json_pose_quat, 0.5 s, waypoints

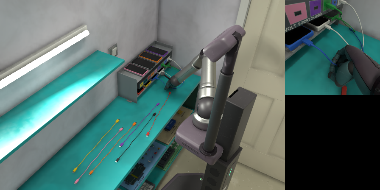R 587 -318 804, 40 15 -91, 36 -93 0, 0, tips 17 38 107, 20 50 108, 6 43 74, -10 40 66, -21 39 59. Base. Camera -438 1069 2165, 52 -57 -64, -73 -68 1
{"arm": {"position": [0.587, -0.318, 0.804], "rotation": [0.038, -0.960, -0.178, -0.214], "gripper": 0.000, "thumb": [0.017, 0.038, 0.107], "index": [0.020, 0.050, 0.108], "middle": [0.006, 0.043, 0.074], "ring": [-0.010, 0.040, 0.066], "little": [-0.021, 0.039, 0.059]}, "base": [0.000, 0.000, 0.000]}

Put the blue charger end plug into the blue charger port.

{"arm": {"position": [0.580, -0.323, 0.847], "thumb": [0.017, 0.045, 0.106], "index": [0.020, 0.047, 0.107], "middle": [0.006, 0.043, 0.073], "little": [-0.021, 0.039, 0.060]}}
